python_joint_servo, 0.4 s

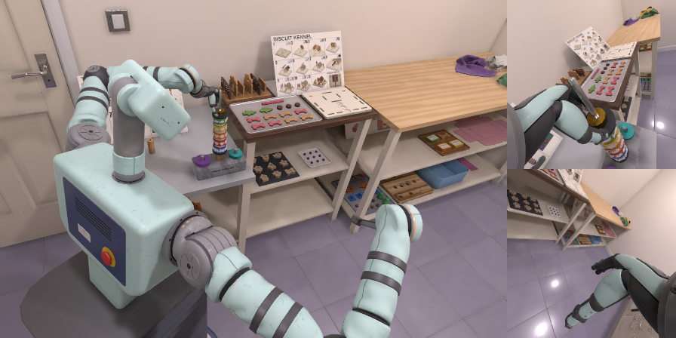R joints -10 84 42 109 110 -90 39, 430 -499 268, 0 0 -100, 100 0 0, 81, tips 13 -10 103, 18 89 104, 3 90 105. L joints 87 76 -60 114 88 -86 119, 578 206 288, 18 -32 -93, -92 -40 -4, 27, tips 13 -12 105, 12 -66 105, 6 -36 63. Torso joints 188. Base. Camera -212 -526 942, 62 43 -65, 62 -78 8
right.servo_j([-0.175, 1.458, 0.729, 1.897, 1.923, -1.565, 0.679])
right.gripper.move(0.081)
right.move_thumb(0.013, -0.010, 0.103)
right.move_index(0.018, 0.089, 0.104)
right.move_middle(0.003, 0.090, 0.105)
left.servo_j([1.525, 1.324, -1.041, 1.996, 1.528, -1.506, 2.078])
left.gripper.move(0.027)
left.move_thumb(0.013, -0.012, 0.105)
left.move_index(0.012, -0.066, 0.105)
left.move_middle(0.006, -0.036, 0.063)
torso.move(0.188)
base.move(0.000, 0.000, 0.000)

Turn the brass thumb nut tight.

left.servo_j([1.526, 1.325, -1.040, 1.994, 1.531, -1.505, 2.074])
left.gripper.move(0.019)
left.move_thumb(0.013, -0.017, 0.105)
left.move_index(0.012, -0.061, 0.105)
left.move_middle(0.005, -0.036, 0.062)
